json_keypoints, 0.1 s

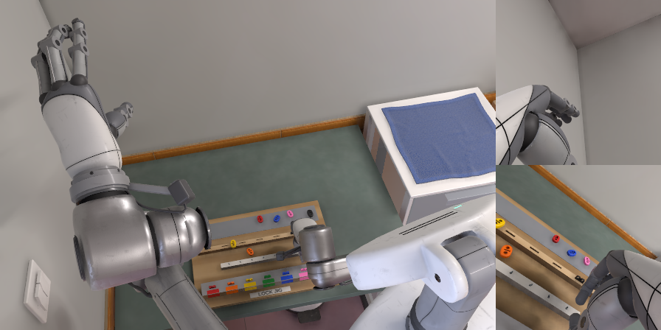R 479 -189 49, -1 0 -100, 83 -56 -1, 4, tips 17 36 122, 18 67 124, 7 46 80, -11 43 71. L 504 147 852, 77 -62 -17, -35 -19 -92, 104, tips 9 10 133, 25 -112 135, 6 -113 135, -11 -113 131. Base. Camera -7 313 1235, 52 -39 -76, -66 -75 -8
{"right": {"points": [480.0, -189.0, 169.0, 468.8, -182.2, 49.1, 489.1, -195.8, 48.9], "thumb": [17.3, 35.8, 121.7], "index": [18.2, 66.6, 124.1], "middle": [7.0, 46.4, 79.6], "ring": [-10.9, 43.3, 71.0]}, "left": {"points": [412.0, 221.7, 872.6, 482.0, 135.6, 795.7, 525.7, 158.6, 909.1], "thumb": [8.8, 9.9, 133.1], "index": [24.9, -112.4, 134.9], "middle": [6.5, -112.6, 135.3], "ring": [-11.3, -113.2, 131.3]}, "base": [0.0, 0.0, 0.000]}

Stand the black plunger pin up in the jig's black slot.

{"right": {"points": [520.7, -214.5, 168.7, 510.3, -207.6, 48.7, 531.1, -220.9, 48.7], "index": [18.1, 66.3, 124.1], "middle": [6.9, 46.6, 79.9], "ring": [-10.9, 43.3, 70.6]}, "left": {"points": [412.1, 221.2, 872.6, 482.1, 135.2, 795.6, 525.8, 158.1, 909.1]}}
